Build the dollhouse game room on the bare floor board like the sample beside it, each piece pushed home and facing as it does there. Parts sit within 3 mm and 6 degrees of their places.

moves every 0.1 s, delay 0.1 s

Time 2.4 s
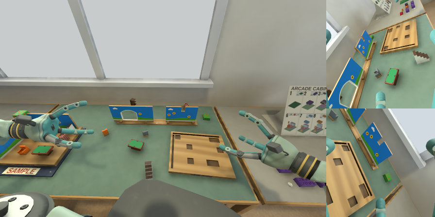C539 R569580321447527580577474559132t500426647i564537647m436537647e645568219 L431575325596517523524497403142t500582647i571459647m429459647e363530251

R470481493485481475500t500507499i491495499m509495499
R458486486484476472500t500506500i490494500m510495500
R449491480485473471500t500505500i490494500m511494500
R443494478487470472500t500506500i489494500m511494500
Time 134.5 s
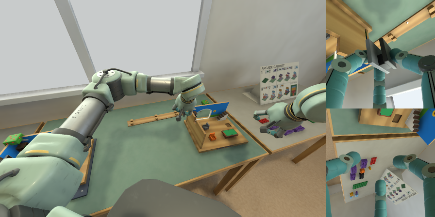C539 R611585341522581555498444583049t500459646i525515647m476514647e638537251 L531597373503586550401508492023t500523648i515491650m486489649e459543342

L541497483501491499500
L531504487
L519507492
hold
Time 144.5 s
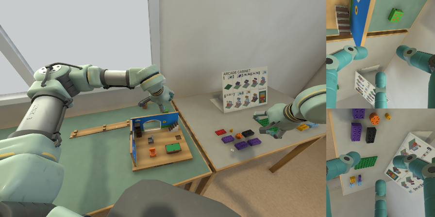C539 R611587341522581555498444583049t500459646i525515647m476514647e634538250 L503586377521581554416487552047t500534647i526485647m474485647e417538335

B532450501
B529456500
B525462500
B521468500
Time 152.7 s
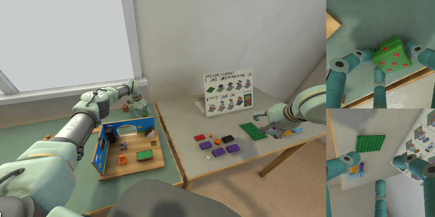C539 R611586341522581555497444583049t500459646i525515647m476514647e638538251 L470638409521598503485500599041t500546646i516488649m484489650e437564340

hold
L500493497
L500485497
L500477498
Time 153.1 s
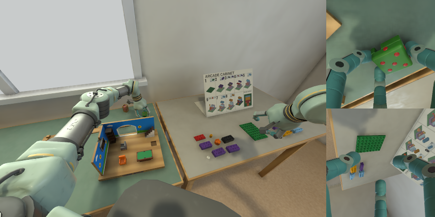C539 R611586341522581555497444583049t500459646i525515647m476514647e638538251 L470638409521598503485500599041t500546647i516488649m484489650e437564340

L499473498t500498499
L499479498t500497498
L500486498t500495498
Lt500492498
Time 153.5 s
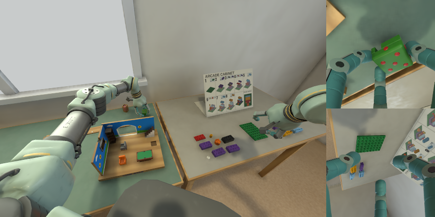C539 R611586341522581555497444583049t500459646i525515647m476514647e638538251 L470632409521598503485500599041t500548647i516489649m484490650e435559340

Lt500489499
Lt500490500
hold
L499497497500501500500
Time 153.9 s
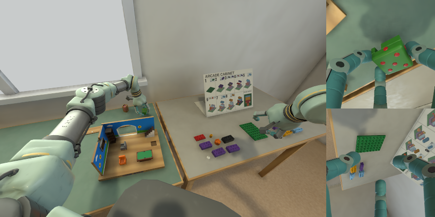C539 R611586341522581555497444583049t500459646i525515647m476514647e638538250 L470631408521598503485500599041t500547646i515489649m484490650e435559340

L499492497500508500500
L498485497500516500500
L496477495500526500500
L493472490499533500500
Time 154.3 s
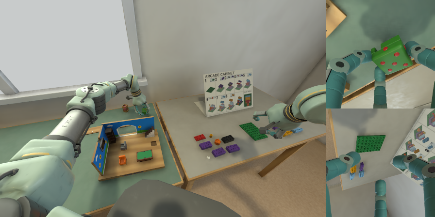C539 R611586341522581555497444583049t500459646i525515647m476514647e639538251 L469629408521598502491500600041t500547647i515488649m484489650e436558341

L487471484499539500500
L483471480499542500500
L479473477499544500500
L478475475499545500500
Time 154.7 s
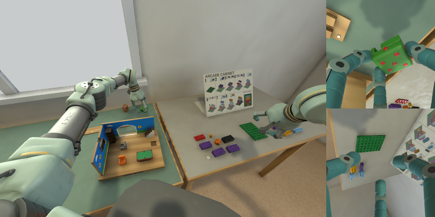C539 R611586341522581555498444583049t500459646i525515647m476514647e638538250 L467621405520598493528501596041t500547647i515488649m484489650e436553341

L478477474499545501500
L478477473499545501500
L478477473499545501500
L477478473499545501500
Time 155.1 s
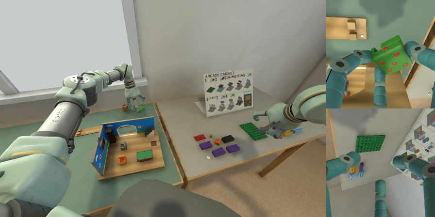C539 R611586341522581555497444583049t500459646i525515647m476514647e639538250 L460614398514598485569502572041t500547647i515488649m484489650e430547340

L477478473499545501500
L477479473499545501500
L477479472499545501500
L478479472499545501500
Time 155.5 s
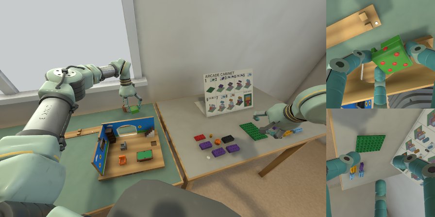C539 R611586341522581555497444583049t500459646i525515647m476514647e639538251 L453608390504598480594503533041t500547647i515488649m484489650e423540337

L477479472499545501500
L477479472500545501500
L477480473500545501500
L477480472500544501500
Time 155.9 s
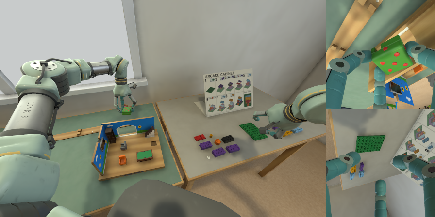C539 R611586341522581555497444583049t500459646i525515647m476514647e639538251 L445602382493598480599504485041t500547647i515488649m484489650e415533333

L477481472500544501500
L477481471500545501500
L476482471500545501500e469488476
L476484471500545501500e468493475
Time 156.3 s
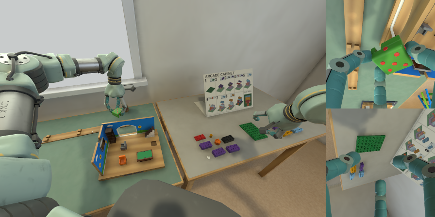C539 R611586341522581555497444583049t500459646i525515647m476514647e639538251 L438596374484598486581506442041t500547647i515488649m484489650e405527326

L475488471500544501500
L477493472500542501500
L481502477501538500500
L487512483501533500500
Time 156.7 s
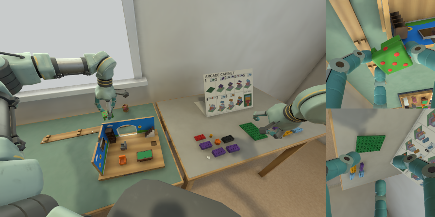C539 R611586341522581555497444583049t500459646i525515647m476514647e639538251 L430592366478598496546507411041t500547647i515488649m484489650e394525317

L493520490500523500500
L497523495500514500500
L499518498
hold
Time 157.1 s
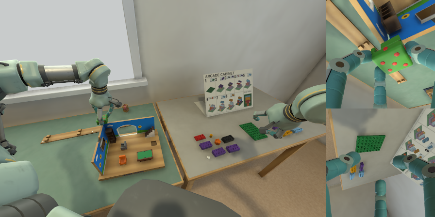C539 R611586341523581555497444583049t500459646i525515647m476514647e639538251 L427597362478598503518507402041t500547647i515488649m484489650e389528313

hold
L500499498500500500500
hold
hold
L500502499499500500500
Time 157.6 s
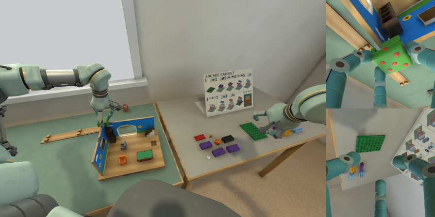C539 R611586341523581555497444583049t500459646i525515647m476514647e639538251 L427600362478598504516507401041t500547647i515488649m484489650e388529313

L500504499
L500506499
L500506499499500500500
L500505499
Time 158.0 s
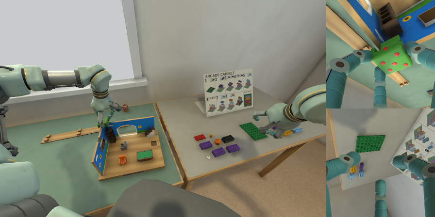C539 R611586341522581555497444583049t500459646i525515647m476514647e639538251 L427602362478598503516506401041t500547647i515488649m484489650e388530313

L500504499
L500505499
L500505499
L500506499
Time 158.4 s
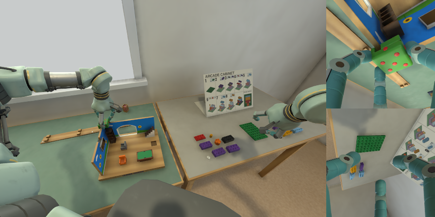C539 R611586341522581555497444583049t500459646i525515647m476514647e639538251 L427603362478598502516505401041t500547647i515488649m484489650e388531314

L500506499
L500505499
hold
hold
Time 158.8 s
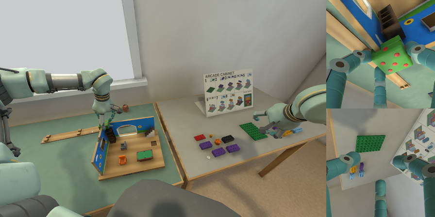C539 R611586341522581555497444583049t500459646i525515647m476514647e639538251 L427605362478598502516505401041t500546647i515488649m484489650e389532314

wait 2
Lt500511500i503498500m497498500
hold
Lt500510500
Lt500506499i503499499m497498499
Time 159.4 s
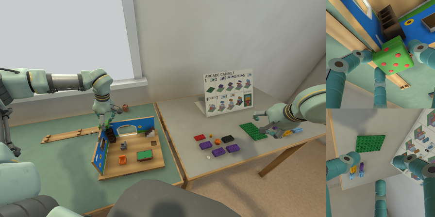C539 R611586341522581555497444583049t500459646i525515647m476514647e639538251 L427606362478598502516505401048t500554647i517487649m482488650e389532315

L500498498t500501500i504500500m497499500
Lt500499500i504500499m496499499
Lt500498500i504500499
Li504499499m497499499
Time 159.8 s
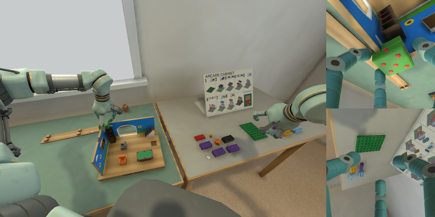C539 R611586341523581555497444583049t500459646i525515647m476514647e639538251 L427606362478598502516505401055t500558647i520487649m479487649e389532314

Lt500499500m497498499
Li503499499m497498499
Li503498499m497498499
Li503498499m497499499
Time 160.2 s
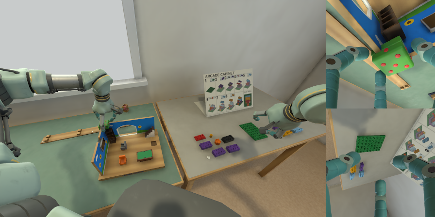C539 R611586341522581555497444583049t500459646i525515647m476514647e639538251 L427606362478598502516505401059t500556647i524486647m476486648e389532314

Li503498500
Li502499500m498499499
hold
hold
hold
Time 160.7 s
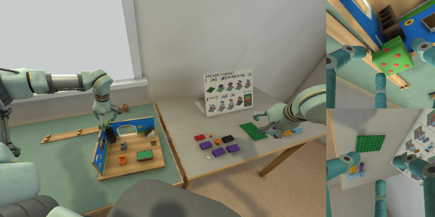C539 R611586341522581555497444583049t500459646i525515647m476514647e639538251 L427606362478598502516505401064t500556647i528484647m472484646e389532314

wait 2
L501499500
L501498500
L502491501
L502482500501500500500
L503470500505497499500
L504462500510494498500
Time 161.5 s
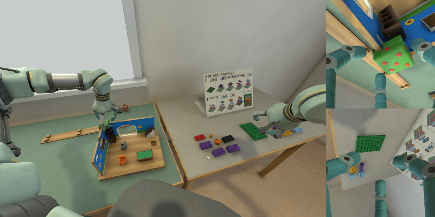C539 R611586341523581555497444583049t500459646i525515647m476514647e639538251 L427604363478598502516505401064t500556647i528484647m472484646e389531315

L504460507518488496500
L503464517525484493500
L501480532530480490500
L498498543531478486500
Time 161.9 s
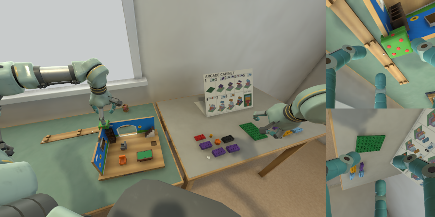C539 R611586341522581555497444583049t500459646i525515647m476514647e639538251 L428593365481597515525519405064t500556647i528484647m472484646e386529311

L496514551529476483500
L495522555527476480500
L494527558524475477500
L494530559521476475500
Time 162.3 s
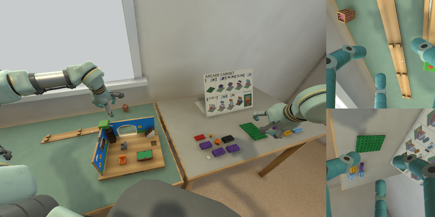C539 R611586341522581555497444583049t500459646i525515647m476514647e639538251 L428595380489591540551540424064t500556647i528484647m472484646e382536309

L493533560517476472500
L493534560513476470500
L493534559509477470500
L494533556505479470500
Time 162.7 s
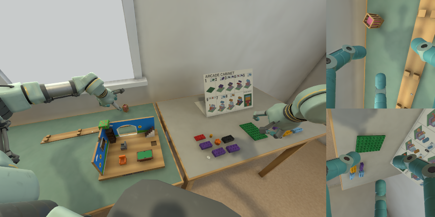C539 R611586341523581555497444583049t500459646i525515647m476514647e639538251 L427604399500583556579534449064t500556647i528484647m472484646e383544311

L495531551501482472500
L496528544498484476500
L498525533498489483500
L500522523499493490500
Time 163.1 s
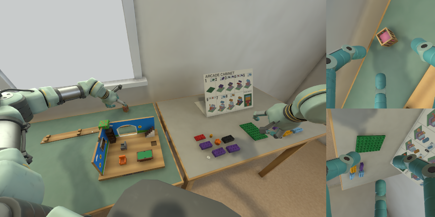C539 R611586341523581555497444583049t500459646i525515647m476514647e639538251 L425614416513580559594509468064t500556647i528484647m472484646e389551318

L501515513
hold
hold
hold
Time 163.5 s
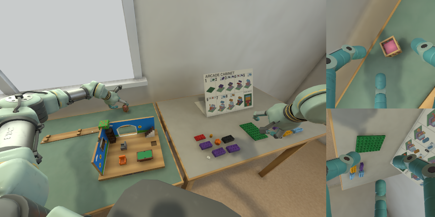C539 R611586341523581555497444583049t500459646i525515647m476514647e639538251 L425620422516579559596500474064t500556647i528484647m472484646e394555322

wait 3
Lt500489500i491506500m510506500
hold
Li492505500
hold
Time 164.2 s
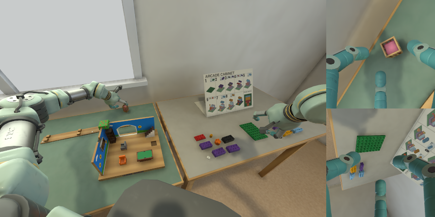C539 R611586341523581555497444583049t500459646i525515647m476514647e639538251 L425621422516579559596500473050t500548647i522487647m478487647e394556322

hold
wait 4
L501505501
L502512504500501500500e511506508
L504520507e516511511
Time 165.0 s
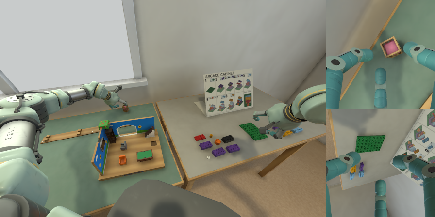C539 R611586341523581555497444583049t500459646i525515647m476514647e639538251 L425621422516579559596500473042t500545647i518490647m482490646e394556322

L504524508500501499500e518514512
L504523508
L504521507
L503517506
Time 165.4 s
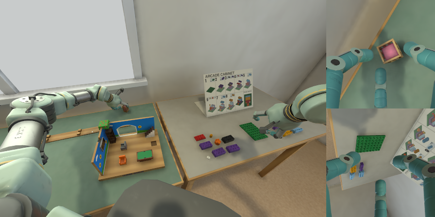C539 R611586341523581555497444583049t500459646i525515647m476514647e639538251 L426628425517579559596500472042t500545647i518490647m482490646e398559325

L503513504
L501508502
hold
hold
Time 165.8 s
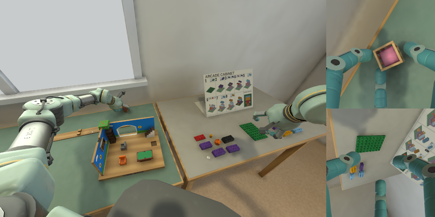C539 R611587341523581555497444583049t500459646i525515647m476514647e639538251 L427633427517579559596499472042t500545647i518490647m482490646e402563327

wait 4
L501497498
hold
hold
hold
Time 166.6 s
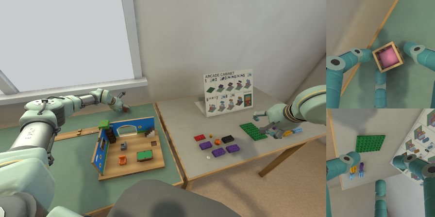C539 R611587341523581555497444583049t500459646i525515647m476514647e639538251 L427634427517579559596499472042t500545647i518490647m482490646e402563327

hold
Lt500492500i497502500m503502500
hold
Lt500493500i497502500
Lt500493500i497501500m503502500
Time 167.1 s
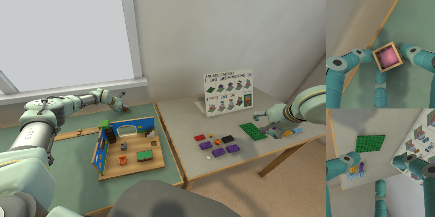C539 R611587341523581555497444583049t500459646i525515647m476514647e639538251 L427633427517579559596499472034t500539647i516491647m484491646e402563327

Lt500493500i497501500m503502500
Lt500493500i497502500m503502500
Lt500492499i497502500m503502500
Lt500491498i497503500
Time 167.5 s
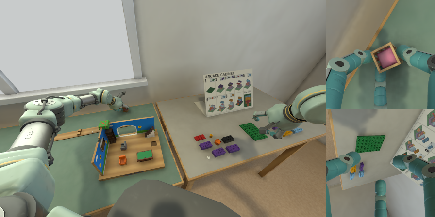C539 R611587341523581555497444583049t500459646i525515647m476514647e639538251 L427633427517579559596499472029t500534647i514491648m486491647e402563327

Lt500490497m502503500
Lt500489497i499505500m501505500
Lt500488496i499506500
Li500507500
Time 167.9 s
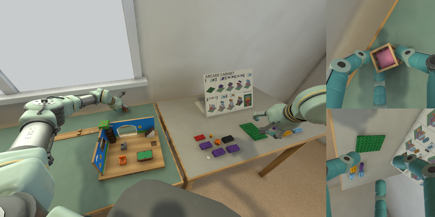C539 R611587341523581555497444583049t500459646i525515647m476514647e639538251 L427633427517579559596499472028t500532647i514490649m486490649e402563327

hold
hold
L501492499
L501485499
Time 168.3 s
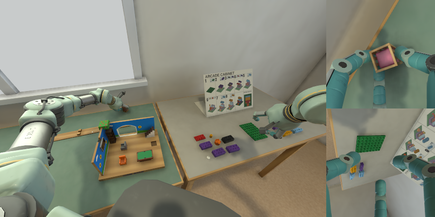C539 R611587341522581555497444583049t500459646i525515647m476514647e639538251 L427633427517579559596500472028t500531647i514490650m487490649e402563327

L501477499
L500473498
L500478497
L500486498
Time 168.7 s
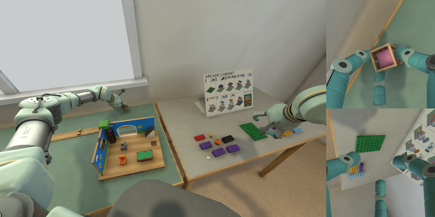C539 R611587341523581555497444583049t500459646i525515647m476514647e639538251 L427628427517579559596500472028t500531647i514490650m487489649e401560326

hold
hold
hold
L501485499500504500500
L501470498500508500500
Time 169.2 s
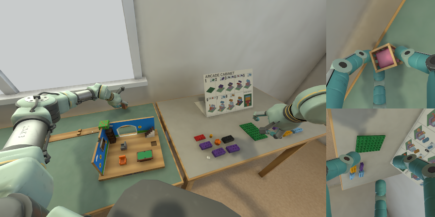C539 R611587341523581555497444583049t500459646i525515647m476514647e639538251 L427626427517579559596499472028t500531647i514490650m487489649e400559326

L502451496501514501500
L505440490501518501500
L515438479501521501500
L525443466501523501500
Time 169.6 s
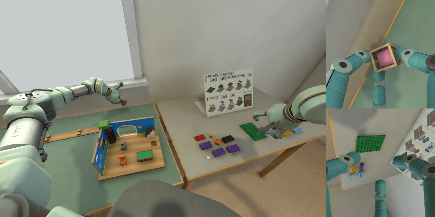C539 R611587341523581555497444583049t500459646i525515647m476514647e639538251 L428615426523579557592500462028t500531647i514490650m487489649e398554325

L536454454501524501500
L542464447501524501500
L546473442501524501500
L548479440501524500500
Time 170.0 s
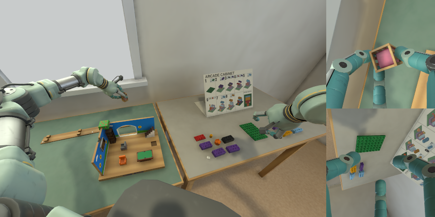C539 R611586341523581555497444583049t500459646i525515647m476514647e639538251 L437600415536578551580502441028t500531647i514490650m487489649e390548319

L549483439501524500500
L549487438501524500500e490495489
L550489438501524500500
L550491438501523500500
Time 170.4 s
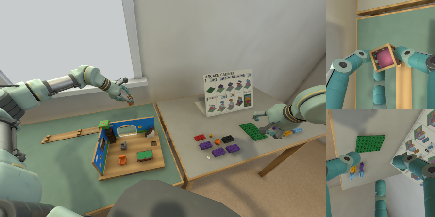C539 R611587341522581555497444583049t500459646i525515647m476514647e639538251 L452594397547578542563504422028t500531647i514490650m487489649e385546313

L550494438501524500500
L550497438501523500500
L549502438501521500500
L549507438501517500500
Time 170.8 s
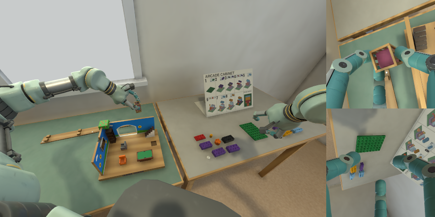C539 R611586341522581555497444583049t500459646i525515647m476514647e639538251 L467592378555578530542505409028t500531647i514490650m487489649e383545311

L546519441500512500500
L542532447e510507512
L532547459e513513514
L521558472e511518513
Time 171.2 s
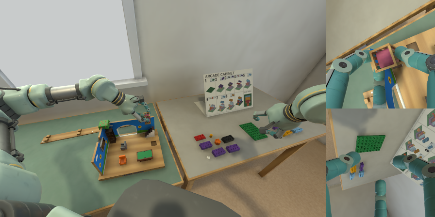C539 R611586341522581555497444583049t500459646i525515647m476514647e639538251 L482597360559578522528506404028t500531647i514490650m487489649e385547313

L511561484
L505558492
L501549496
L500539498
